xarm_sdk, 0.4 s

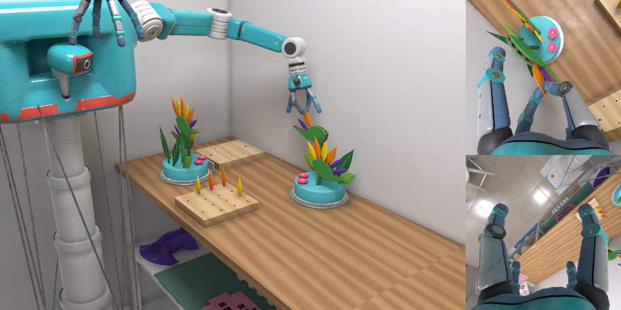R 419 21 604, 0 0 -100, 0 100 0, 126, tips 0 -73 123, 72 0 123, 0 72 123, -72 0 123. L 237 746 278, 26 4 -97, 0 -100 -4, 0, tips 0 6 122, 76 0 122, 0 -5 123, -83 0 119. Base. Camera 1396 -325 738, -77 52 -37, 56 83 -1
right.set_servo_cartesian([418.9, 21.0, 603.6, 180.0, -0.1, 180.0])
right.set_gripper_position(850)
right.move_thumb(0.0, -72.6, 123.2)
right.move_index(72.4, 0.0, 123.3)
right.move_middle(0.0, 72.4, 123.3)
right.move_ring(-72.4, 0.0, 123.3)
left.set_servo_cartesian([237.3, 746.3, 278.2, -177.8, -15.0, -0.5])
left.set_gripper_position(0)
left.move_thumb(0.0, 6.0, 122.5)
left.move_index(76.1, 0.0, 121.9)
left.move_middle(0.0, -5.1, 122.6)
left.move_ring(-82.6, 0.0, 119.1)
base.move(0.0, 0.0, 0.0)

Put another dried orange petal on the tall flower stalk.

right.set_servo_cartesian([419.0, 21.0, 603.5, 180.0, -0.1, 180.0])
right.move_thumb(0.0, -72.5, 123.2)
left.set_servo_cartesian([237.7, 746.6, 277.5, -177.8, -15.0, -0.5])
left.set_gripper_position(30)
left.move_thumb(0.0, 9.8, 122.3)
left.move_index(76.8, 0.0, 121.5)
left.move_middle(0.0, -9.3, 122.4)
left.move_ring(-82.6, 0.0, 118.7)
